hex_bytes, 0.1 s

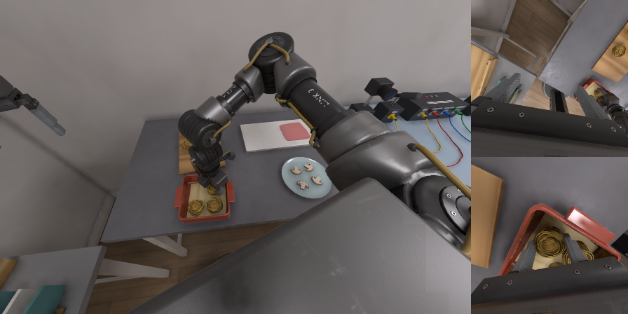R -81 540 279, 0 100 -1, 76 -1 -64, 54. L -470 250 253, 0 100 0, 90 0 44, 110. Base. Head -26 52. Camera 572, 0 78 62, 100 0 0

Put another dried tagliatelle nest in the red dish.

7FF7FF80480680A801872800800800800800800000800800800800800
